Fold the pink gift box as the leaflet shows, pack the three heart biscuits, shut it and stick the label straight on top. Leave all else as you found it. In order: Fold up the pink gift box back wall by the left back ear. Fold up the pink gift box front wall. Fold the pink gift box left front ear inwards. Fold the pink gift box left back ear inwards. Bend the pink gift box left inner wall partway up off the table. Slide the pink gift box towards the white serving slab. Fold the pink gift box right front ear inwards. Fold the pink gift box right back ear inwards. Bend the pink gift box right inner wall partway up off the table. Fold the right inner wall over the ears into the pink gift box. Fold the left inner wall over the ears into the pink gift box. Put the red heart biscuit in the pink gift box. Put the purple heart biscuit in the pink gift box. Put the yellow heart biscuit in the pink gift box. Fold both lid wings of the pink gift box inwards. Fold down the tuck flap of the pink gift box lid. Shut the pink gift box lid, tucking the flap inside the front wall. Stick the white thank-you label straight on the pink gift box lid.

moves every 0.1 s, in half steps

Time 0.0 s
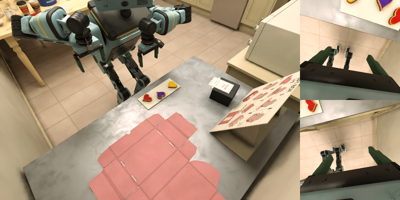C551 R426637418500600500427500432110e353598438 L495665456500600500427500432110e547620511

hold
R500496500 L500496500
R500484500e498498489 L500484500e498502498
R498470502e496490485 L500468502e497496495
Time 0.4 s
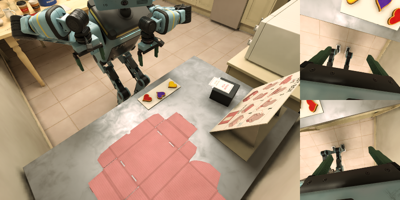C551 R426634418500600500427500432110e353597437 L495662456500600500427500432110e547621511

R498458500e498476489 L498458500e494484497
R500450502500500500500e501466496 L500450500e492474499
R502454500e500464498 L500454500e494472501
R500458500e500464500 L500458500498500500500e494470501
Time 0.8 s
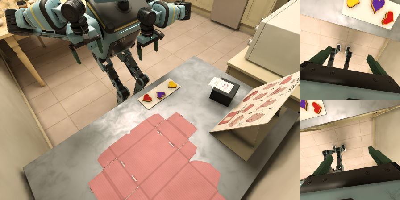C551 R425624418500600500427500432110e353591436 L495652456500600500427500432110e546615511

R500462500e498466500 L500462500e496472501
R500464500e500466500 L500464500e496470501
R500464500e500466500 L500464500e494470501
R500462500e500464502 L500462500e494470501
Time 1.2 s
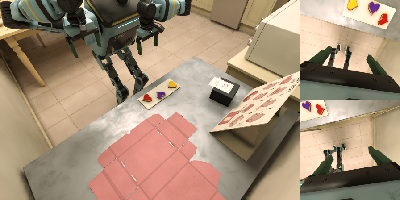C551 R425616418500600500427500432110e353583436 L495643456500600499427500432110e545609511

R500464498e500464502 L500464500e494470501
R500466498e498466500 L500468500e496472501
R500462500e500464500 L500464500e494470501
R502464500e500464500 L500462500e494470501
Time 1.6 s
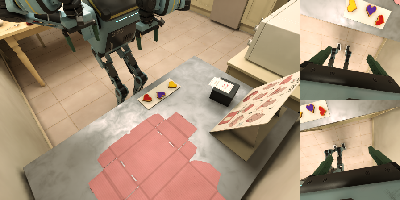C551 R425607418500600500427500432110e353575436 L495635456501600499427500431110e544602511

R502474500e498468498 L500474500502500500500e496476501
R500490498e499480496 Le498490500
R500500498e499494496
hold
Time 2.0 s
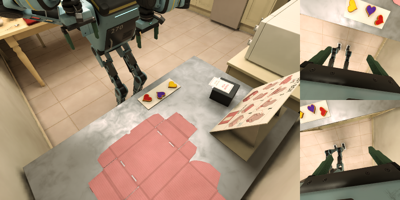C551 R426605418500600500427500432110e353570435 L495633456500600500427500432110e543599511

hold
hold
hold
hold
L496500499500498502500
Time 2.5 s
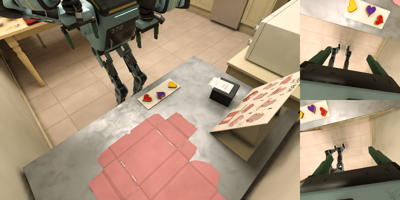C551 R426605418500600500427500432110e353570435 L495633456500600500427500431110e543599511

L492500501501496506500
L486500502500494510500e504500501
L479500503500492514500e506496503
L473500504501490516500e506496503
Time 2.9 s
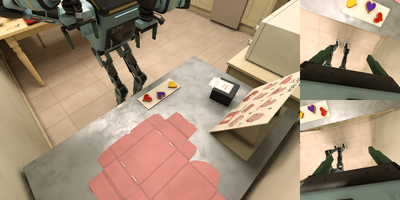C551 R426605418500600500427500432110e353570435 L492633457493600500430495428110e544599512

L469498503505486521500e507496505
L463496504506482525500e509496508
L459492505505478529500e511498508
Re500500502 L454488507507476532500e511496510
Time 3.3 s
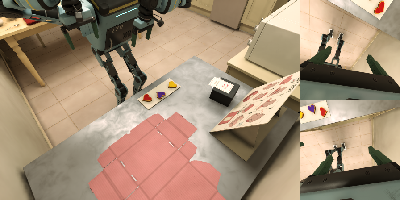C551 R426605418500600500427500432110e353570435 L484632457474597501443486419110e545599513

L448482506512472537500e511496510
Re500496502 L446474505516470539500e511496510
Re499498504 L447468503517466541500e512496512
Re502506498 L445462499521462544500e514498514
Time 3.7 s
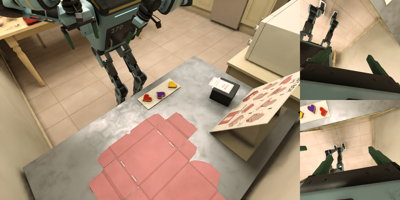C551 R426605418500600500427500432110e353570435 L472627458447585502468482407110e547598516

L448450495527458547500e512494514
L453442490532456550500e513492516
L460436483536454553500e515498517
L467428476542450554500e515498517
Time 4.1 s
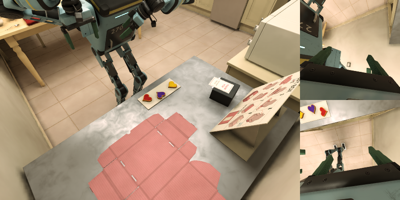C551 R426605418500600500427500432110e353571435 L461615456420560496506500400110e550596519

L479426468547448557500e515500517
L491422458551448559500e515496519
L509424447555446560500e515496519
L524424439558446563500e515492521
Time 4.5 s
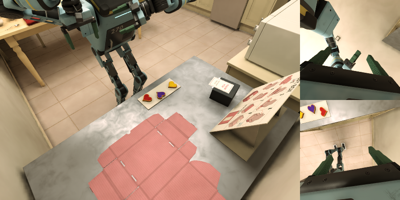C551 R426605418500600500427500432110e353570435 L459598447406525476534547418110e553595523

L542434432562446565500e516494523
L559446427566446568500e515500519
L576460423567446570500e516498523
L592478424569444572500
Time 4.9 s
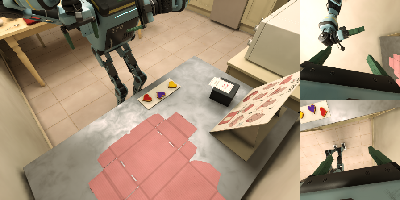C551 R426605418500600500427500432110e353570435 L472586431418498443521592468110e556594527

L605496428569444572500
L614514438567444572500
L620534447567444572500
L622552462565442574500
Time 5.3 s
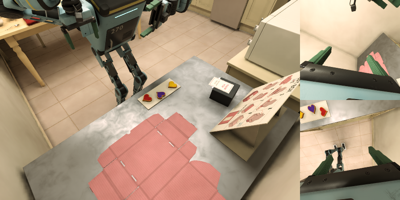C551 R426605418500600500427500432110e353570435 L497588417451499413468593517110e559592533

L623568478563442571500
L620576498559442569500
L613576515554442564500e516508525
L602580531551442559500
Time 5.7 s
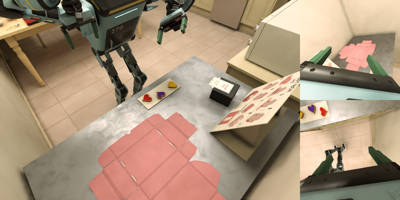C551 R426605418500600500427500432110e353570435 L523604416487525404417550524110e563592538

L592574546548446555500
L581568558545450548500e517514529
L572562567542454541500e517518529
L561556573538460537500e517518531
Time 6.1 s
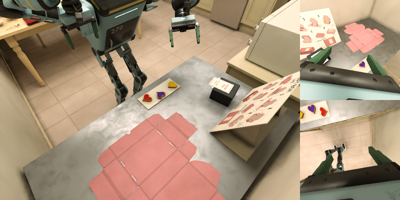C551 R426605418500600500427500432110e353570435 L542620429507556417400510498110e567596545

L552550578537464533500e515516531
L543546580536468528500e515520531
L535542581534472524500e513524529
L529534580533478522500e513520531
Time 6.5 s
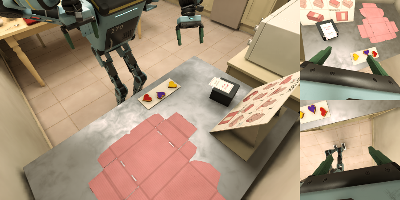C551 R426605418500600500427500432110e353570435 L551630447510577438404491473110e570600552

L523532579531482519500e511518530
L520522574528484517500e509514530
L515522569526486515500e508516526
L512516563522488512500e506514523
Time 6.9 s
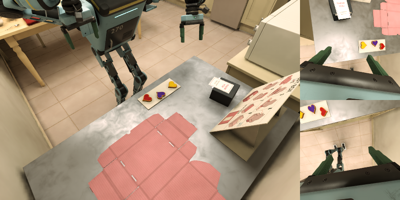C551 R426605418500600500427500432110e353570435 L556636463505590457410485458110e572604559

L508514558520490512500e505512519
L507510552519492509500e504512515
L507508544517494509500
L502506535513496506500
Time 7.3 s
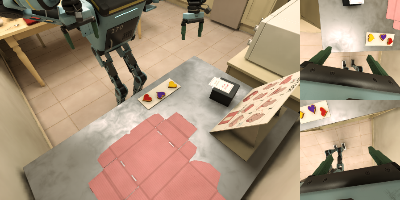C551 R426605418500600500427500432110e353570435 L557638475501595470415485450110e573607563

L502506527510496504500
L503502519506498503500
L500500510504500503500
hold
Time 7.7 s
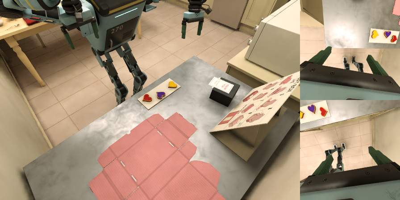C551 R426605418500600500427500432110e353570435 L558639480498597475416485448110e574607565

hold
hold
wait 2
R502500502502502498500
R505502505505506495500
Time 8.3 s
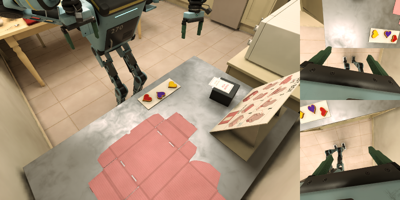C551 R426605418500600500426500432110e353570435 L558639480498597475416485448110e574607565

R507504507508510491500
R511504510510514488500e489510502
R514504513515518484500e487510504
R519502517519520481500e483514503
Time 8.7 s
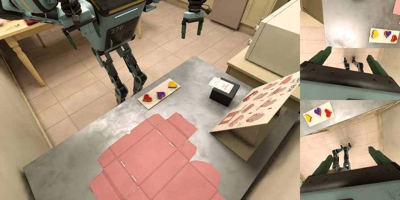C551 R428606420510599508420513441110e351573435 L557639480498597475416485448110e574607565

R523500520522524477500e482520501
R527498523527528474500e477524502
R530494525533532473500e477528502
R534486526539536472500e478532500
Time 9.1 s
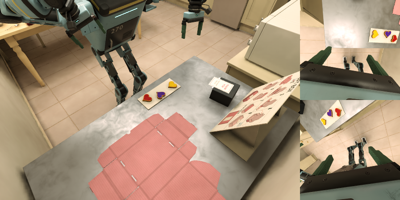C551 R434605425532592523415538464110e346577436 L557639480498597475416485448110e574607565

R538478525545540471500e478536498
R541468521552540470500e478538498
R542460517560540470500e480544497
R542450513568542471500e481548495
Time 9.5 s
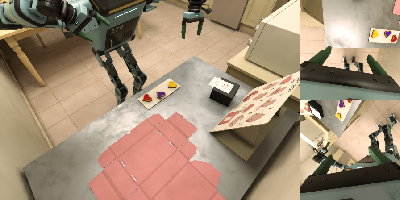C551 R443599430560568541422562511110e342586435 L557639480498597475416485448110e574607565

R539442507576542472500e485550493
R537434498583538475500e487552492
R535428486591536477500e494558487
R531426473599532480500e496556487
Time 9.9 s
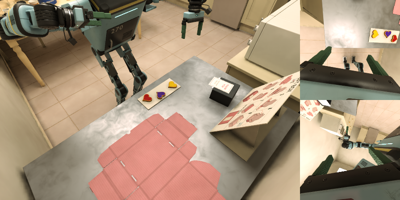C551 R451584429584524548446548569110e339597433 L557639480498597475416485448110e574607565

R527428462606524483500e503554484
R525434449614518487500e510558479
R525444437619512490500e516558476
R526458429623504492500e522556475
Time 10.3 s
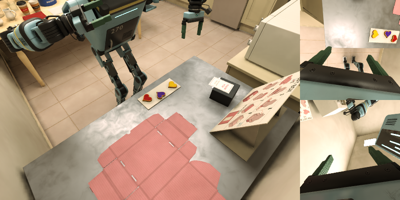C551 R456570418591477535461480590110e341609429 L557639480498597475416485448110e574607565

R533476424627496495500e527552472
R543496424628490499500e535546471 Le502504498
R554516430629484503500e539540470
R565538442628478509500
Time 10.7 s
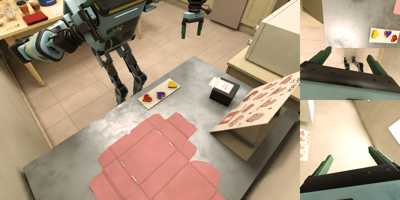C551 R465569401589455505456415530110e348620423 L557640480498597476416486448110e574607565

R576556458628474513500
R587576476627474519500
R593590499624474525500
R596598520618476532500
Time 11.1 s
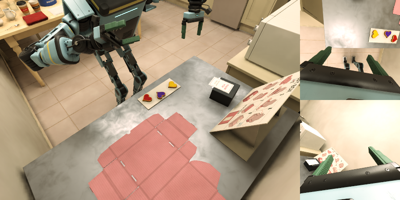C551 R484584395595473487471428438110e360625416 L557639480498597475416486448110e574607565

R591604536609480539500e566508470
R580604546596486545500e567498473
R567600550583492548500e565492476
R553590547569498550500e568484479
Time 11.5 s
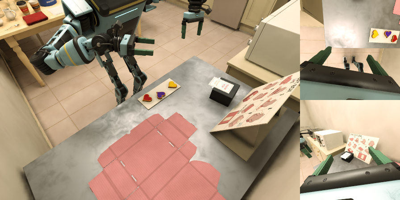C551 R502607404599513493494488401110e375625410 L557639480498597475416485448110e574607565

R542582541556502552500e564480482
R531574536544506550500e563478486
R520564528534508548500e561476490
R511556520526510549500e560476492
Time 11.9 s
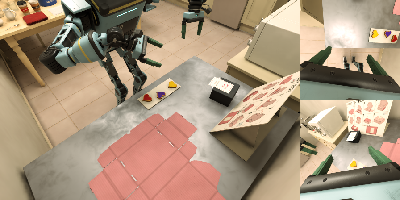C551 R510624413587549501489522403110e390621407 L558639480498597475416485448110e574607565

R506544515521512546500e562474494
R500538512515514543500
R494530509511514542500
R491522507508514540500
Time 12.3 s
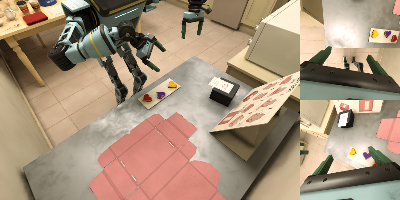C551 R510633416566575502471528409110e402615406 L557639480498597475416485448110e574607565

R487516506504514535500
R485512504503514533500
R485506504501514533500
R486502502499512528500
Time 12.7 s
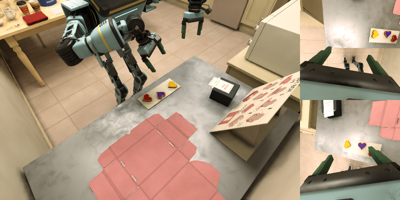C551 R507635417544590499454521414110e411609407 L557639480498597475416485448110e574607565

R486500502498512526500
R485498504498512522500
R486496502499510520500
R488498502497508518500
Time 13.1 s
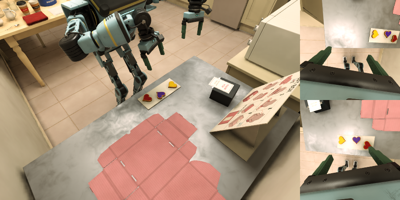C551 R504635418527596495444512418110e417605409 L557639480498597475416485448110e574607565

R492496501498506514500
R494496501498504510500
R494496501499504508500
R496498501
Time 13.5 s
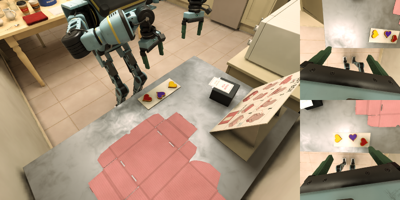C551 R502634418519598493440506420110e420603410 L557639480498597475416485448110e574607565

hold
hold
hold
B502498499
B508494496
